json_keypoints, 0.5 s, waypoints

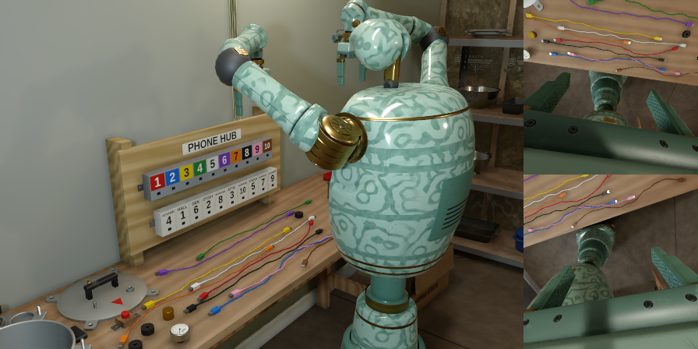R 325 -251 601, 0 0 -100, 0 -100 0, 110. L 469 69 533, 0 0 -100, 0 -100 0, 110. Base. Camera -613 1120 818, 67 -67 -32, -71 -70 -2
{"right": {"points": [324.9, -251.3, 720.9, 325.0, -186.2, 601.0, 324.9, -316.2, 600.9]}, "left": {"points": [469.0, 69.1, 652.7, 469.0, 4.0, 532.8, 469.0, 134.0, 532.7]}, "base": [0.0, 0.0, 0.000]}

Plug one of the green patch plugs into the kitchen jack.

{"right": {"points": [325.5, -251.1, 720.8, 325.6, -186.0, 600.8, 325.5, -316.0, 600.7]}, "left": {"points": [470.0, 69.3, 652.2, 470.0, 4.2, 532.3, 470.0, 134.2, 532.2]}, "base": [63.4, -94.6, 0.033]}
